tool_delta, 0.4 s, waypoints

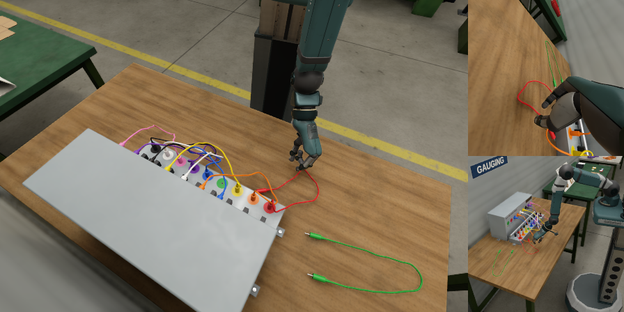R 178 568 350, -29 95 -12, 39 0 -92, 10, tips 15 29 124, 15 65 125, 6 44 74. Camera 1447, -1 83 55, 100 1 0

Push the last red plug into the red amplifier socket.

R479527532499494498501t500500500i500500500m500500499
